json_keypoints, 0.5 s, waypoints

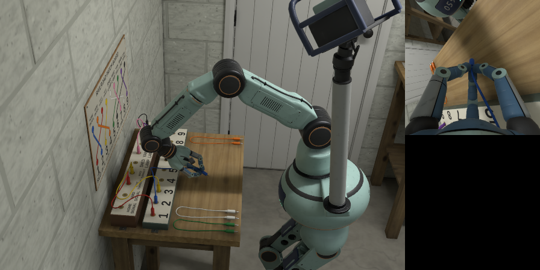R 382 26 61, -65 -26 -71, 66 27 -70, 2, tips 0 -12 147, 6 5 146, -6 4 145. Base. Camera 253 1469 1239, 7 -82 -57, -100 -9 2
{"arm": {"points": [460.8, 57.7, 145.8, 375.2, 23.2, 68.3, 389.5, 29.0, 53.0], "thumb": [0.0, -11.7, 146.9], "index": [6.3, 4.8, 145.8], "middle": [-5.8, 3.7, 145.0]}, "base": [0.0, 0.0, 0.000]}

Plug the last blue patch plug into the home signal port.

{"arm": {"points": [473.7, 74.1, 211.5, 393.3, 41.1, 128.2, 408.0, 44.5, 115.1], "thumb": [0.0, -4.1, 143.4], "index": [3.0, -3.0, 142.1], "middle": [-4.8, 1.8, 144.2]}, "base": [0.1, 0.0, 0.000]}
